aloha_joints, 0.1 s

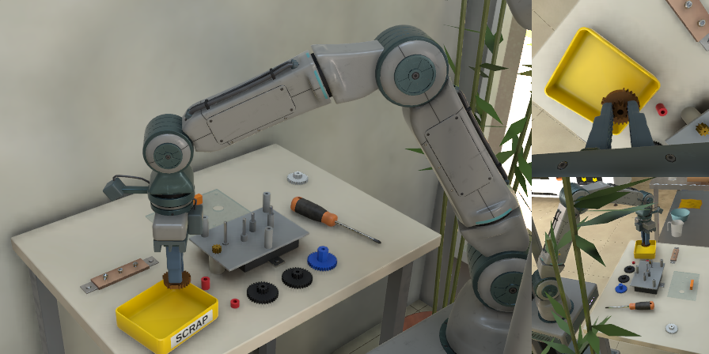R joints -45 26 12 90 -6 65 5, 372 424 935, -1 -1 -100, 80 -60 0, 16. Torso joints 397. Camera -422 875 1617, 68 -54 -49, -61 -79 2
[-0.778, 0.447, 0.215, 1.576, -0.100, 1.138, 0.085, 0.15, 0.397]

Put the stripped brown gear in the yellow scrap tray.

[-0.829, 0.478, 0.198, 1.557, -0.102, 1.117, 0.217, 0.00, 0.397]
